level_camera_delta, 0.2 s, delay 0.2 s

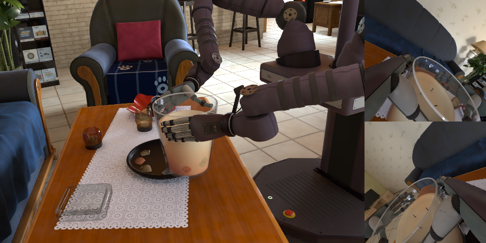R -8 416 1035, 20 30 -93, -98 2 -21, 114, tips 4 -46 121, 15 138 120, 1 136 122, -15 131 123, -31 128 106. L 12 416 958, -29 30 91, 95 -1 30, 114, tips 5 45 122, 16 -139 120, 2 -136 122, -15 -131 123, -30 -128 106. Camera 1169, -2 41 91, 100 5 0

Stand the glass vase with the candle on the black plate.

R464490570499508502500t511503503i506492506m503496502r502496502 L453491595500515501500t510497503i505509505m502504502r502503502
